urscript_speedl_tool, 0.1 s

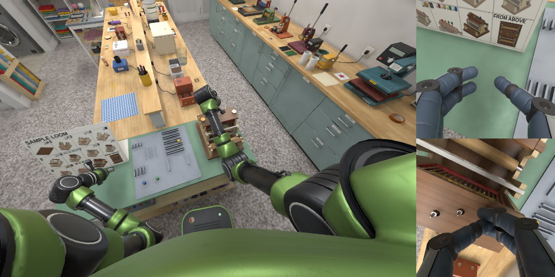R 28 658 551, -1 100 1, -66 1 -75, 0, tips 0 3 139, 12 -2 143, -12 0 142. L -556 725 228, -44 82 37, 82 19 54, 22, tips 0 20 146, 12 -18 146, -12 -19 146. Base. Camera 900, 0 85 52, 100 0 0

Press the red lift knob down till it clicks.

speedl(in_tool([0.001, -0.005, -0.060, 0.00, 0.00, 0.00]), a=5) # right
rq_move(254) # right
set_thumb([0.000, 0.000, 0.000]) # right
set_index([0.000, 0.000, 0.000]) # right
set_middle([0.000, 0.000, 0.000]) # right
speedl(in_tool([0.000, 0.000, 0.000, 0.00, 0.00, 0.00]), a=5) # left
rq_move(210) # left
set_thumb([0.000, 0.000, 0.000]) # left
set_index([0.000, 0.000, 0.000]) # left
set_middle([0.000, 0.000, 0.000]) # left
set_base([0.000, 0.000, 0.00])
